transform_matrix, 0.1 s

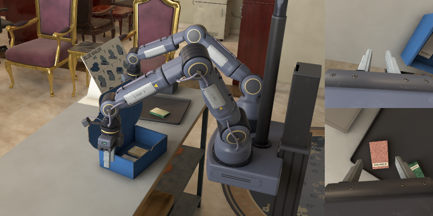R 649 -198 96, 13 -12 -98, -70 -71 0, 73. L 445 442 138, 7 1 -100, 11 -99 0, 30. Base. Camera -143 1520 945, 31 -84 -44, -94 -35 2
right matrix: 0.704 -0.699 0.125 0.649 -0.688 -0.715 -0.124 -0.198 0.176 0.001 -0.984 0.096; gripper: 0.073
left matrix: 0.992 0.106 0.066 0.445 0.106 -0.994 0.009 0.442 0.067 -0.002 -0.998 0.138; gripper: 0.030
base: 0.000 0.000 0.000

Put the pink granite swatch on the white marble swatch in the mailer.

right matrix: 0.704 -0.699 0.125 0.647 -0.688 -0.715 -0.124 -0.197 0.176 0.002 -0.984 0.071
left matrix: 0.992 0.106 0.066 0.445 0.106 -0.994 0.010 0.442 0.067 -0.003 -0.998 0.138
